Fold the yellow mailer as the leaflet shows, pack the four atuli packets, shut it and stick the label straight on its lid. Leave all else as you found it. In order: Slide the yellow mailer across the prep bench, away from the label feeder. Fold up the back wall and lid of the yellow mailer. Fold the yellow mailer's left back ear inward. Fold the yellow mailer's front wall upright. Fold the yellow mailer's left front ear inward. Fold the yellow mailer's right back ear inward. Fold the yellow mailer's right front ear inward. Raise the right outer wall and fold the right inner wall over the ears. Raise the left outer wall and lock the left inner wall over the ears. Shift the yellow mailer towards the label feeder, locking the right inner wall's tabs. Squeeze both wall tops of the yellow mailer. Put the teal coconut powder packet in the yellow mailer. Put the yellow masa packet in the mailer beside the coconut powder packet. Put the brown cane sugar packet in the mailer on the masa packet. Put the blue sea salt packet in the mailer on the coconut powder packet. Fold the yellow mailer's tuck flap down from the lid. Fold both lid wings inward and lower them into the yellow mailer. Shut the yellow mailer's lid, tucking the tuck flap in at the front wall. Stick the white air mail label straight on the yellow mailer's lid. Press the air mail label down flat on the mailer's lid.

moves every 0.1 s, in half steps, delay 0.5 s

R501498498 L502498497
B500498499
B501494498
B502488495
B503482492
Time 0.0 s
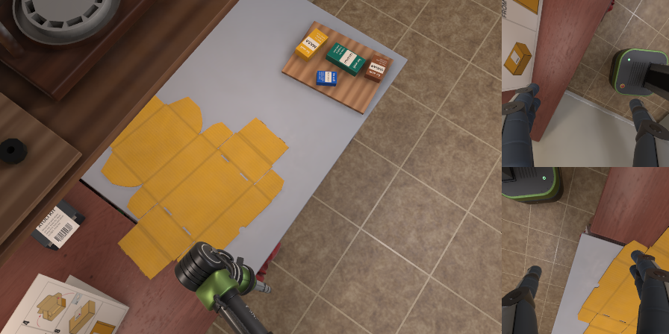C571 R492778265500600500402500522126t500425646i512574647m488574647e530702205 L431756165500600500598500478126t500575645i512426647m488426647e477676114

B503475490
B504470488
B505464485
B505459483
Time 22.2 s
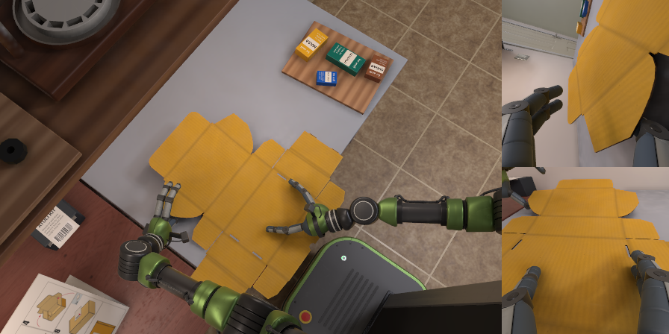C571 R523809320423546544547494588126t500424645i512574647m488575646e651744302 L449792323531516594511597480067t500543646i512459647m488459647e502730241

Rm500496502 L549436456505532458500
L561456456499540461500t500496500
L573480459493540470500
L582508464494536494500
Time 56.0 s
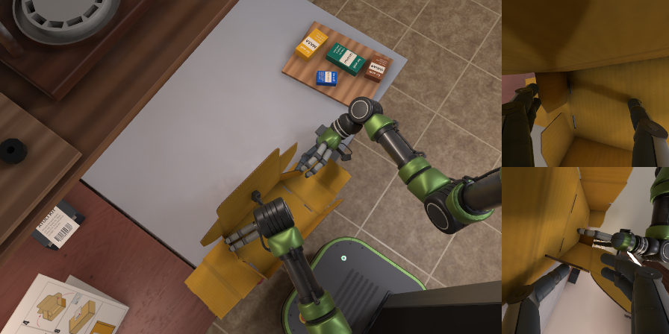C571 R537798341435515425522410463051t500465645i512533646m488533646e620750304 L501800300455588487574545551126t500573647i512426646m488426647e551750221

R418512465523514491500t500502501
R428510478521514492500t500503501
R453506489t500503501
hold
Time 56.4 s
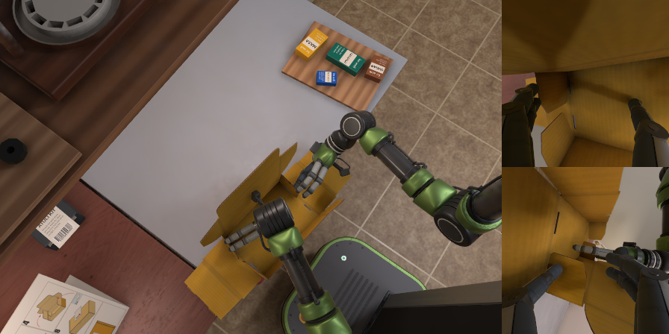C571 R531798326439526425511409460064t500456645i512538646m488538646e624750300 L501800300455588487574545551126t500574646i512426646m488426647e551750221

R493500500502502501500t500502500
R499500502t500502500 Lt500517491m500503501
hold
hold
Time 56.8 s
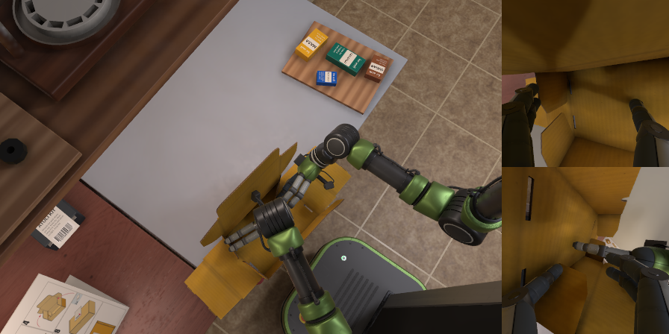C571 R520800321436537432504414450062t500458646i512538646m488538646e625750301 L501800300455588487574545551126t500575645i512426646m488426647e551750221

hold
Rt500501499
hold
R503500502
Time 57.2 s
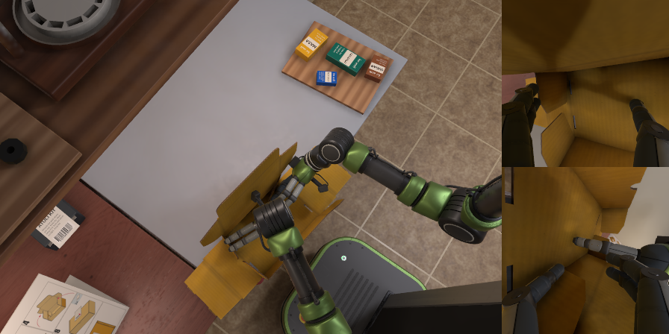C571 R518800321435538434503415448060t500461646i512538646m488538646e625750301 L501800300455588487574545551126t500576645i512426646m488426647e551750221

R518502502499500497500 Lt500514492
R537502505499498494500t500499500
R561504512498498492500
R578502526500498488500
R581498544503498488500 Lt500513493m500504501
R577490558504500486500t500504500i500496500m500496500
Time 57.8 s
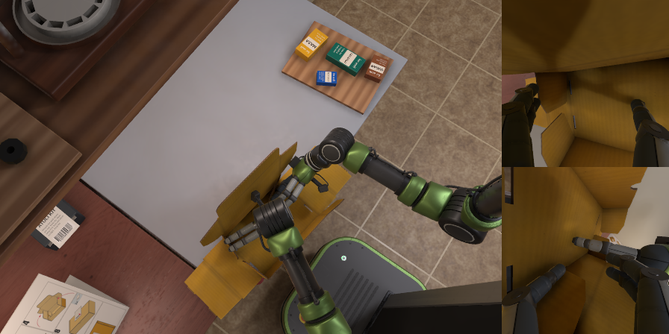C571 R519800321436538434503415448058t500462645i512538646m488538646e625750301 L501800300455588487574545551126t500577645i512426646m488426647e551750221

R570476566505502484500t500505500i500495500m500495500
R567468559508504477500 Lt500513493
R572470529515520450500t500505500i500495500m500495500 Lt500512493
R576478496525542426500t500503500i500498500m500498500
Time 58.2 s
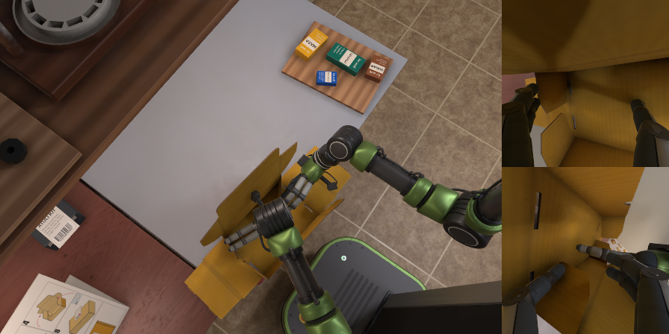C571 R528800324438541433500414448059t500461645i512538646m488538646e628749297 L501800300455589487574545551126t500577645i512426646m488426647e551750221

R584488473530574422500t500510498i500493499m500493499
R588492466535598437500t500502500i500498500m500498500 Lt500512494
R589492464531610465500t500508498i500493499m500493499
R585490464527612491500t500497501i500501501m500501501 Lt500511495i500501501
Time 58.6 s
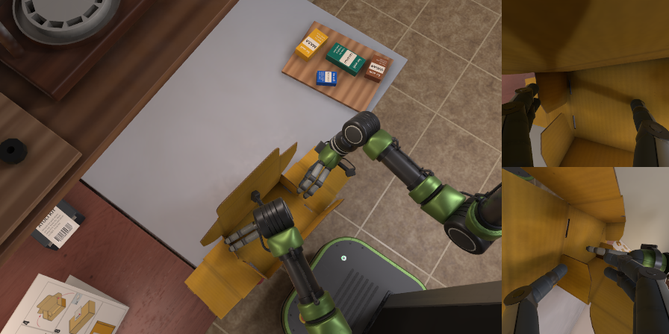C571 R540797333442549436490417445051t500466645i512534646m488533646e628749295 L501800300455589487574544551126t500577645i512426646m488426646e551750221

R572492461518604513500t500497501
R557496458510594530500
R531508458507572542500 Lm500504502
R503522462507550549500
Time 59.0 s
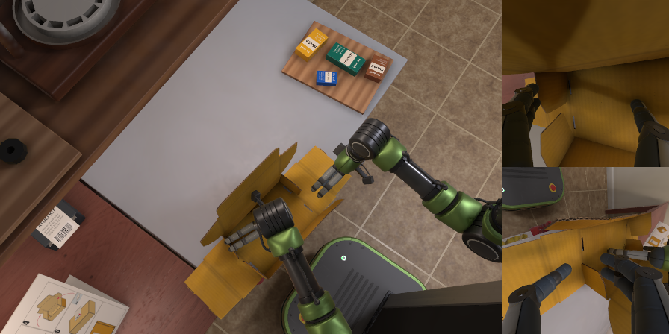C571 R554796330448579469438440450040t500472644i512529646m488529646e645745288 L501801300455589487574545551126t500576644i512426646m488426646e551750221

R474522481507524545500 Lt500511495
R451514502507504533500
R434500522508484521500 Li500501500
R419492531510470514500t500498500i500502500m500502500 Lt500511494
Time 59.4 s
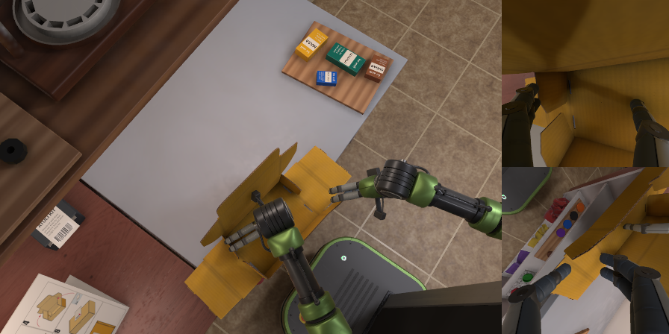C571 R565794324437577511423438484043t500470645i512529647m488529647e671733294 L501800300455589487573544551126t500576645i512426647m488426646e551750221

R412490527510460511500t500491500i500508500m500508500
R408488515506454509500t500490500m500508500 Lt500511493i500501500m500503501
R412490494502448511500t500490500
R416494473497446512500 Li500501500
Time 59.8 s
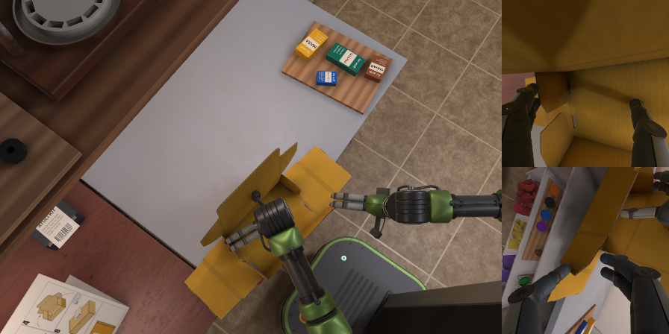C571 R559797322422558523438422490044t500469645i512530647m488530647e675731303 L501800300455589487574544551126t500575646i512426647m488426647e551750221

R428502452494442513500 Lt500510494i500501500
R442510438491440511500 Li500501500
R464518425491438511500 Lt500510495i500500501
R482524420492440509500t500501500
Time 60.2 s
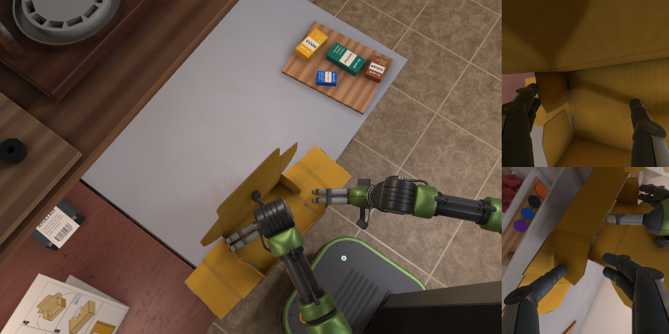C571 R546795324416554509446420475058t500461645i512536647m488536647e664738293 L501800300455588487573545551126t500576646i512426647m488426647e551750221

R495520437493454507500t500502500 Lt500510496i500501501m500504502
R499512464t500503500
Rt500503500
R500502496500496500500t500503500 Li500501500
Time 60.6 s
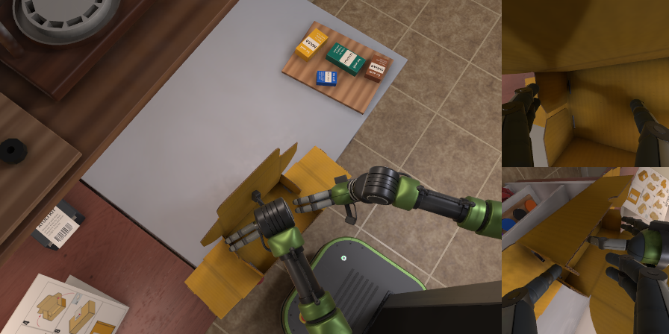C571 R535795316415548479462416462064t500457645i512537647m488537647e655742293 L501801300455588487573545551126t500576644i512426646m488426646e551750221

Rt500503500
R500502500t500503500
Lt500509496i500501500
hold
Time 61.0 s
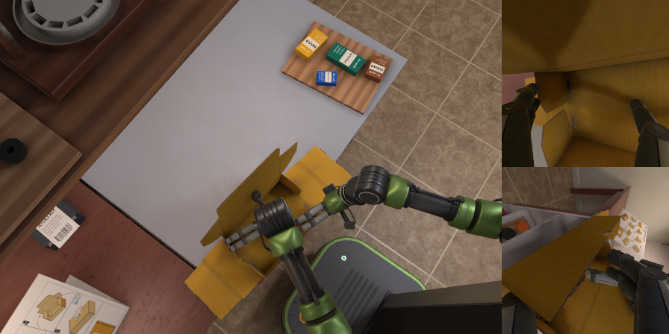C571 R534798306420544458475413457062t500458645i512537647m488537647e653743293 L501800300455588487573545551126t500576645i512426647m488426647e551750221

hold
Li500501500
hold
hold
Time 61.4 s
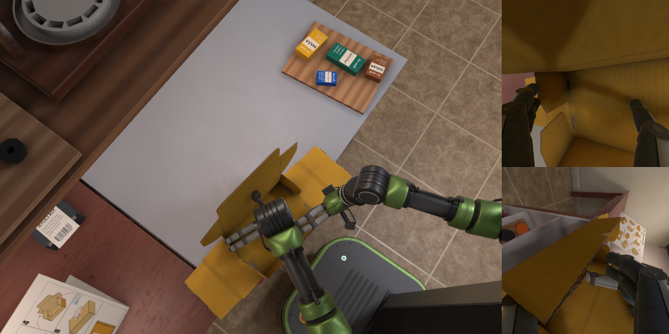C571 R534798305421544457475413457059t500461645i512537647m488537647e653743293 L501800300455588487573545551126t500576645i512426647m488426647e551750221

R498500503
R498500515503504499500 Lm500505502
R499498532507508500500t500499500 Li500500501
R506496558512516496500
R516494576517522492500t500499500 Lm500505501
R533492582521526485500 Li500501500
R548488580522526481500t500504500i500496500m500496500 Lt500509496
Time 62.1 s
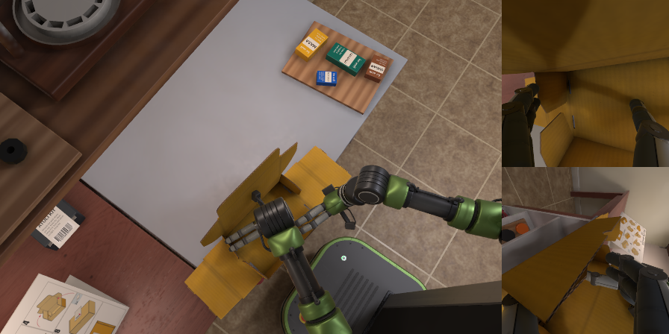C571 R534798306421544458475413457059t500462645i512537647m488537647e653743293 L501800300455589487573545551126t500575645i512426646m488426647e551750221

R564480571515518476500i500497500m500497500
R572472562504508474500t500512498i500491498m500491498
R579480548488496459500t500503500i500498500m500498500
R582496531475488446500t500510498i500491499m500491499
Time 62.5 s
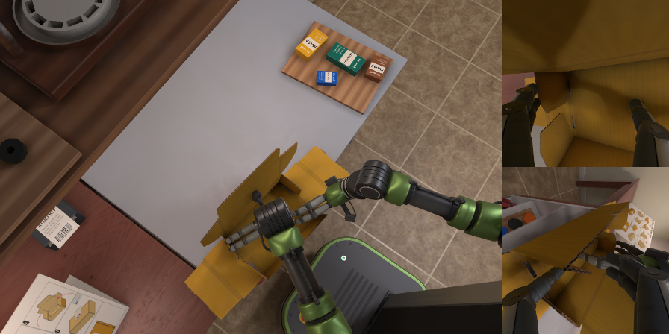C571 R536797317419550470467418452059t500461645i512537647m488537647e653742290 L501800300455589487573545551126t500575645i512426647m488426646e551750221

R576518510470484443500t500497501i500502501m500502501
R565538491471484449500
R546556480479488463500 Lm500503502
R528566478486490474500m500502500
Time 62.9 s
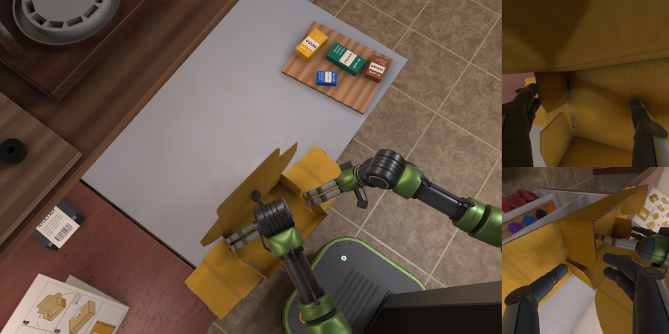C571 R547794327426563478452427451045t500469645i512531646m488531646e652741283 L501800300455589487573544551126t500575646i512426647m488427646e551750221

R510560488
R497546501t500499500 Lt500509495
R487526513 L501520498492494505500
R482514522 L500520500492492505500
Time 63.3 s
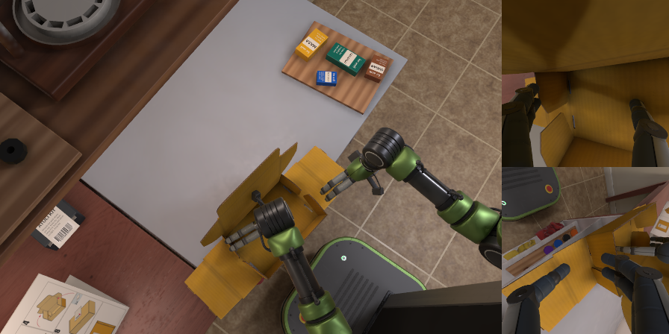C571 R559799327448577462436436458048t500467645i512532647m488532647e642745285 L501800300455589487574544551126t500575646i512426647m488426646e551750221

R480504528 L499520502494490506500
R481502530 L496520502494488506500t500508495
R480500532 L496520502494488506500
R481500530 L497520501494488506500
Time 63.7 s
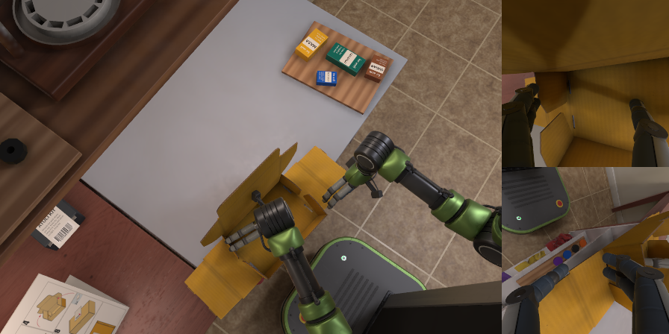C571 R560808326454578458434438458050t500466645i512533647m488533647e640746288 L501800300455589487573544551126t500575646i512426646m488426647e551750221

R487500527500500500500t500501500 L497520501495490504500t500505498
R498502522 L498520499493492503500m500505502
R515504528498502503500t500502500 Lt500503499
R530506538496502507500 Lt500503500m500506502
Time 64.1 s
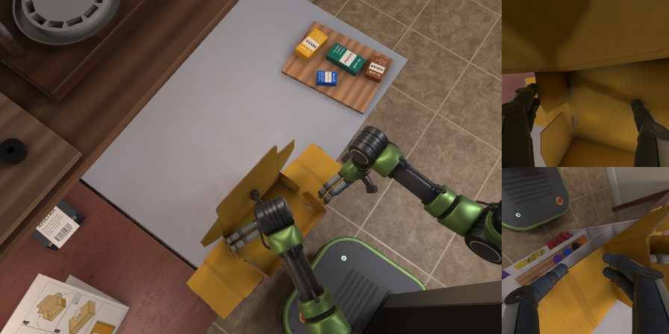C571 R557808331454578458433438458051t500465645i512533647m488533647e636747290 L501801301456588484570545555126t500578643i512426646m488425647e551750223

R546508551492502509500 Lt500502500
R552510556490502512500 Lt500501500m500507502
R544510549492502509500 Li500501501
R531508534495502508500t500499500 Lt500501500
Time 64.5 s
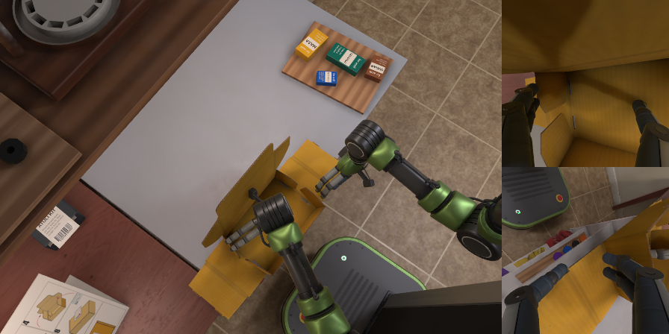C571 R557808334454578458433438459050t500466646i512533647m488533647e633748292 L501801301457589483569545558126t500578643i512426646m488425646e550750224

R516504520498502503500 Lt500501500m500507502
Lt500499500
hold
Lt500499500m500507503
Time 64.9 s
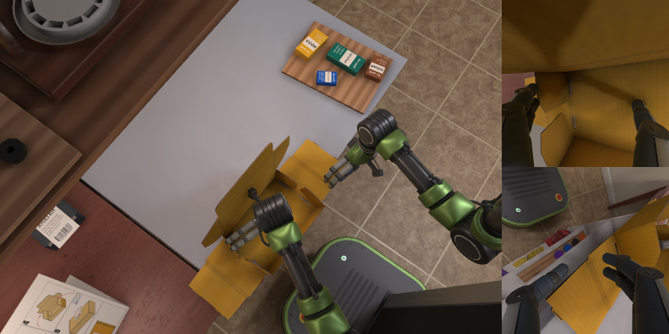C571 R565810343448573455437432463049t500466646i512533647m488533647e629748290 L501801301457589483569544558126t500578644i512425646m488425646e550750224

Li500502501
Lt500498501
Lm500508503
Li500503501
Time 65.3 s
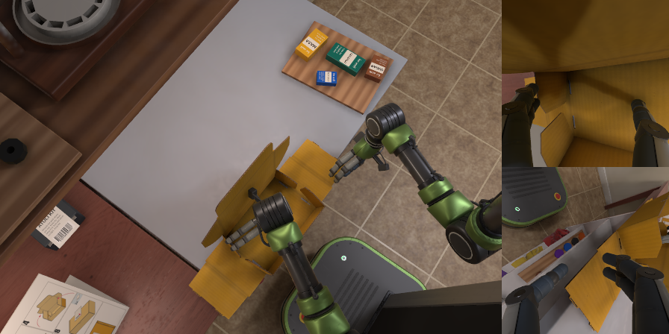C571 R567810345447571454438430464050t500466645i512533647m488533647e627748290 L501801301457589483569544558126t500577644i512425647m488425646e550750224

R494502501 Lt500497501
hold
Lt500497502
Lt500496502m500509503
L495520492494498506500
Lt500496502i500503501
hold
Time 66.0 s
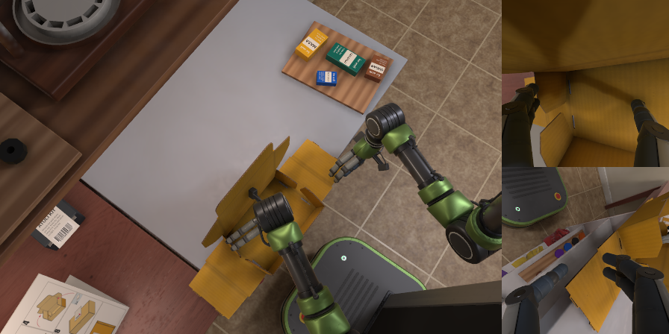C571 R566810345447571454438431464050t500466645i512533647m488533647e627749290 L501801301457589483569544558126t500577644i512425647m488425646e550750224

R494500506498500503500 Lt500495502i500503500m500508503
R484500521491504511500 Lt500495502
R478500531487506518500
R481500526 L494520494t500494503m500508504
